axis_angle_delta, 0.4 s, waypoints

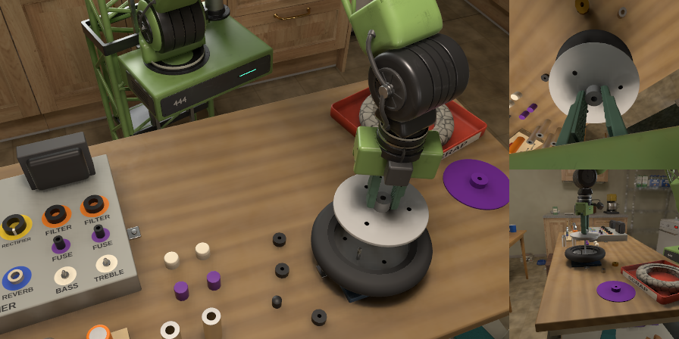R 805 -46 144, 0 0 -100, 65 76 0, 24. Base. Camera 1107 -507 769, -55 40 -73, 58 81 0

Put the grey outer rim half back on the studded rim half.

position: 0.0 0.0 -1.3; gripper: 0.0
base: 0.0 0.0 0.0
